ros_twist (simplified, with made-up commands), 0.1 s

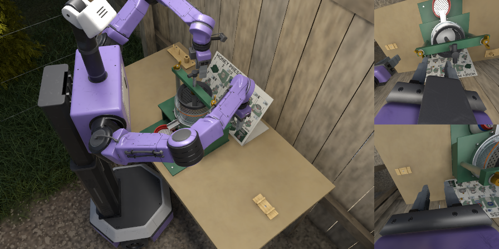R 545 -121 361, 0 0 -100, -48 88 0, 38. L 435 62 493, 0 0 -100, -9 100 0, 44. Base. Camera 258 -854 1394, 7 59 -80, 99 -14 -1

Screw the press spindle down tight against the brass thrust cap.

right_twist: {linear: {x: 0.000, y: 0.000, z: 0.000}, angular: {x: 0.00, y: 0.00, z: 0.00}}
right_gripper: {position: 0.038}
left_twist: {linear: {x: 0.007, y: -0.026, z: 0.009}, angular: {x: 0.03, y: 0.02, z: 0.00}}
left_gripper: {position: 0.044}
cmd_vel: {linear: {x: 0.000, y: 0.000}, angular: {z: 0.00}}
